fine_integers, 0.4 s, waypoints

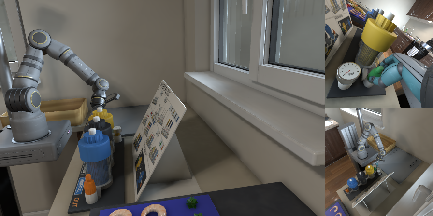R 344 -29 65, 19 -22 -96, -49 -86 10, 21, tips 17 21 104, 15 55 105, 4 54 104. Base. Camera 484 -1009 449, 12 95 -29, 99 -14 -5
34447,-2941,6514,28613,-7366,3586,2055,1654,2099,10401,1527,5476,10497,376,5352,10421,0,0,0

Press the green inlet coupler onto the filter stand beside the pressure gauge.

34525,-2954,6608,28649,-7415,3513,546,1685,5594,8825,1687,3059,9484,423,4213,9936,2,-2,-1
